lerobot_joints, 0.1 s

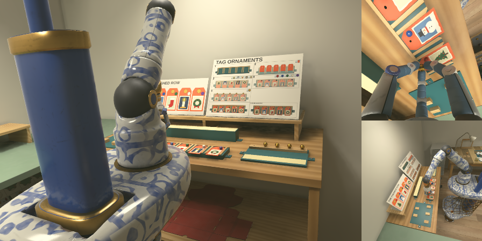R joints -5 40 30 105 -29 43 -65, 467 213 912, 0 -1 -100, -44 90 -1, 11, tips 0 -14 146, 12 7 146, -11 6 146. Torso joints 585. Base. Camera -490 -428 1248, 85 47 -24, 46 -88 -9
{"j1.pos": -5.4, "j2.pos": 40.3, "j3.pos": 29.6, "j4.pos": 104.8, "j5.pos": -29.2, "j6.pos": 43.0, "j7.pos": -65.2, "grip.pos": 7, "thumb_x.pos": 0.0, "thumb_y.pos": -13.6, "thumb_z.pos": 146.3, "index_x.pos": 11.6, "index_y.pos": 6.6, "index_z.pos": 146.2, "middle_x.pos": -11.3, "middle_y.pos": 6.3, "middle_z.pos": 146.5, "t1.pos": 584.7, "forward.pos": 0.0, "left.pos": 0.0, "turn_left.pos": 0.0}

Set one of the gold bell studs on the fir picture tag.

{"j1.pos": -6.7, "j2.pos": 41.4, "j3.pos": 30.7, "j4.pos": 103.4, "j5.pos": -29.7, "j6.pos": 43.6, "j7.pos": -66.6, "grip.pos": 0, "thumb_x.pos": 0.0, "thumb_y.pos": -5.4, "thumb_z.pos": 142.6, "index_x.pos": 0.3, "index_y.pos": 0.1, "index_z.pos": 140.7, "middle_x.pos": -0.2, "middle_y.pos": -0.2, "middle_z.pos": 141.0, "t1.pos": 584.7, "forward.pos": -0.1, "left.pos": 0.1, "turn_left.pos": 0.0}
